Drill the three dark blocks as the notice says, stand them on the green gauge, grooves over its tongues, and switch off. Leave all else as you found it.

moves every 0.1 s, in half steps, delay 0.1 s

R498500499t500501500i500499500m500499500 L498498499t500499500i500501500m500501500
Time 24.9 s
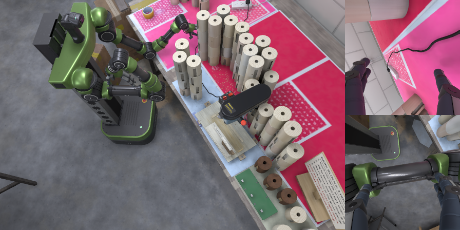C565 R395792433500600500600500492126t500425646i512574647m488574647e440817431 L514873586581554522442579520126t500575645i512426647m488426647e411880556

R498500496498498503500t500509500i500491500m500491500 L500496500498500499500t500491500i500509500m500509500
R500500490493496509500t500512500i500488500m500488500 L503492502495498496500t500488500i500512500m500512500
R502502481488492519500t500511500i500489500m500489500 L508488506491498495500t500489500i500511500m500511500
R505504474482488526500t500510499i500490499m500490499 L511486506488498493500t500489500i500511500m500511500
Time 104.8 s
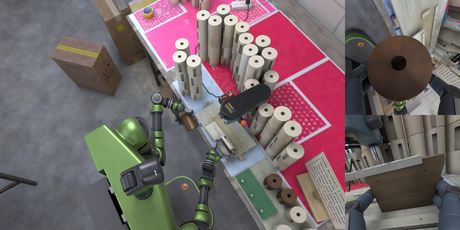C565 R543878363584496554554514417077t500450644i512548646m488541646e493843242 L484860399553572455582442505074t500545645i512452646m488455646e437843338

R500508497503500500500 L500496500509504502500
R500518497 L503494502516506502500
R498524499502500501500 L506494505525510504500
R498520499t500523498i500482500m500483499 L511494506530514504500
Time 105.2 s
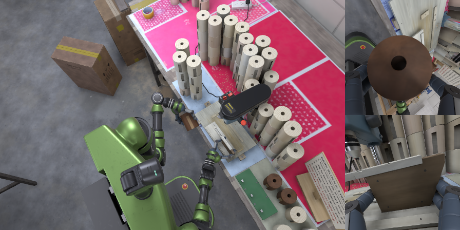C565 R543880363584496554554515417077t500450644i512548646m488542646e493843243 L484860400552575458582443500074t500545645i512452646m488455646e437843338

Rt500508500i500494500m500494500 L512494507536516503500
R500504497t500499500i500501500m500501500 L513492510540516504500
Rt500499500i500502500m500502500 L513492510540516504500
Rt500498500i500502500m500503500 L514494508539518505500
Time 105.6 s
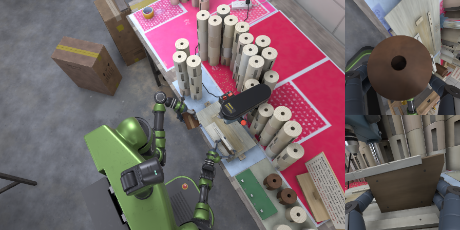C565 R543882363584496554554515417082t500448644i512550646m488543646e493843245 L486860402546584471583447480074t500545645i512452646m488455646e437843339

Rt500497500i500503500m500503500 L512494507539518505500
Rt500490501i500511501m500516501 L514494508541518507500
Rt500483501i500519501m500523500 L514496508542518505500
Rt500485501i500519500m500521500 L515498510542518505500
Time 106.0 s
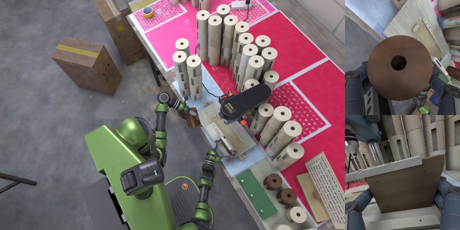C565 R543882363584496554554515417097t500441645i512557646m488553647e493843245 L488860404541590487581458460074t500545645i512452646m488455646e438843338

Ri500509500m500514499 L519502512540518504500
Rm500505500 L522504515540516504500
L526508515540516504500
L529512515541516507500
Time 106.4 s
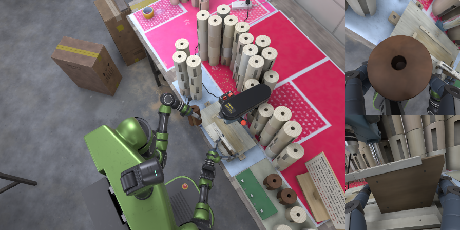C565 R543882363584496554554515417125t500428645i512571647m488571646e493843245 L492861408538592506577472443074t500545645i512452646m488455646e438843336

L533516516541518507500
L535520517541518507500
L538524520540518504500
R498498496 L539526518540518504500
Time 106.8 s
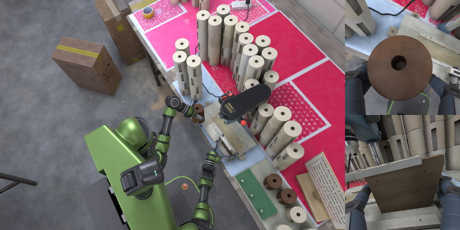C565 R543882363584496554554515417125t500428645i512571647m488570647e493843245 L498864411536590524571490430074t500545645i512452646m488455646e438843334

R496496492497502498500 L535524517538516504500
R493494487492502497500 L530522514533514503500
R486494482491504498500 L521524509524510501500
R476492476491504498500 L513526506516506502500
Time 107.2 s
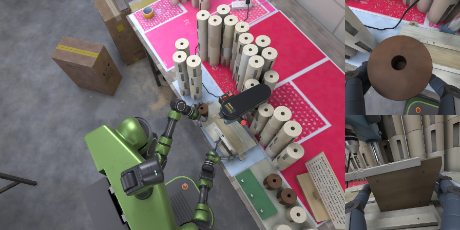C565 R543882362584497554553512416125t500428645i512571647m488570647e493843244 L504869415537584539564508424074t500545645i512452646m488455646e437843331

R458492469490504497500 L506520502
R444492461488504496500t500505500i500496500m500496500
R433490455487504494500t500512500i500488500m500488500 L500500497
R434490451485502496500t500512500i500488500m500488500
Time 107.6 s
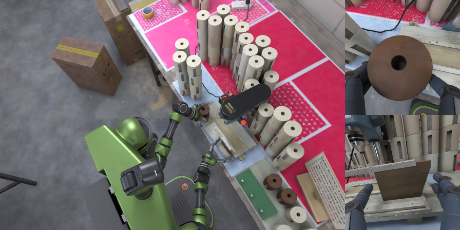C565 R535881357586499551551506414120t500431646i512568647m488568647e491843237 L505873416537583543562512423074t500545645i512452646m488455646e436843330

R457488448479494501500t500512500i500489500m500489500
R488486447477484507500t500512500i500489500m500489500
R512482449473476512500t500512500i500489500m500489500
R527480453473470515500t500512500i500489500m500489500
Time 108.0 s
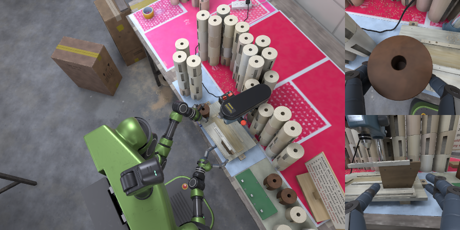C565 R529879348583507555556496417090t500446646i512553647m488553647e491843225 L505873416537583543563512423074t500545645i512452646m488455646e436843330

R532478459475466516500t500512500i500489500m500489500
R532476466478462515500t500512500i500488500m500488500
R528470474482460514500t500512500i500488500m500488500
R525466479487458513500t500512500i500488500m500488500
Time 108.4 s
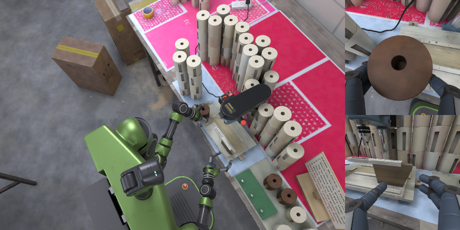C565 R535876342569524569572491431062t500461646i512540647m488540647e485840212 L506873416537583543563512423074t500545645i512452646m488455646e436843330

R519464482491456511500t500505500i500489500m500494500
R511460486493456512500t500505500i500495500m500495500
R506458489496456512500t500503499
R501458493496456512500t500510498i500495499m500493499
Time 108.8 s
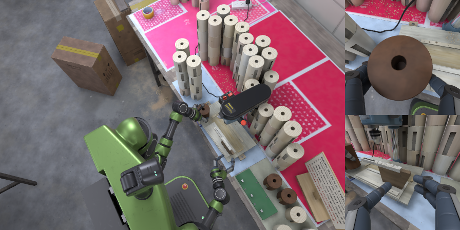C565 R537870340547532582588493452044t500469646i512530647m488531647e477840214 L506873416537583543563512423074t500545645i512452646m488455646e436843330

R497458495497456510500t500503499i500497499m500498499
R494462498495460509500t500507499i500493499m500494499
R496468499497468508500t500496501i500501500m500501500
R496476499498476506500
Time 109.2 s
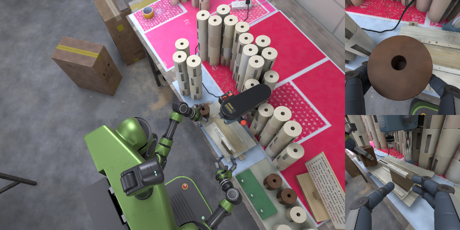C565 R537863339523536590597498476033t500476644i512525646m488526646e479842223 L506873416537583543563512423074t500545645i512452646m488455646e436843330

hold
R497494498499492502500
R498498499
hold
